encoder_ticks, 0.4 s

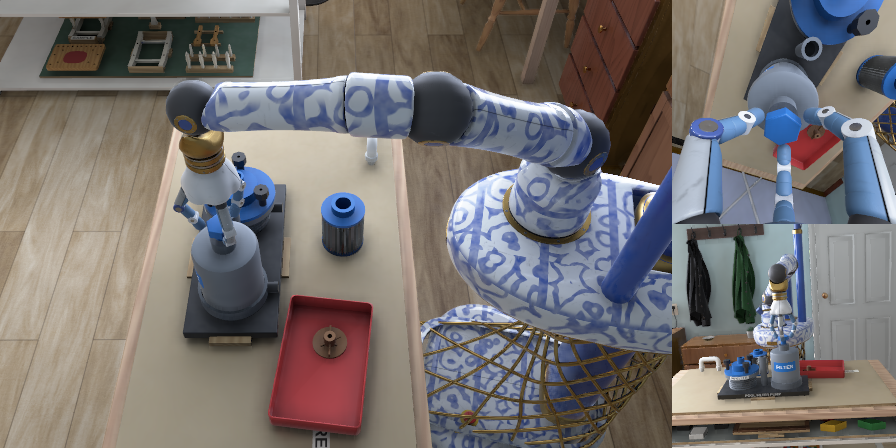R joints -43 53 -47 60 38 80 173, 606 219 1043, -1 1 -100, -98 -18 0, 52, tips 0 -34 147, 29 17 147, -29 17 146. Torso joints 581. Base. Camera 268 817 1874, 14 -60 -78, -97 -23 0
1555,2656,1510,2730,2475,2962,4014,52,0,-34,147,29,17,147,-29,17,146,581,0,0,2048

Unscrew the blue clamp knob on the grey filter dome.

1535,2671,1458,2730,2515,2973,4013,52,0,-34,147,29,17,147,-30,17,146,581,0,0,2048
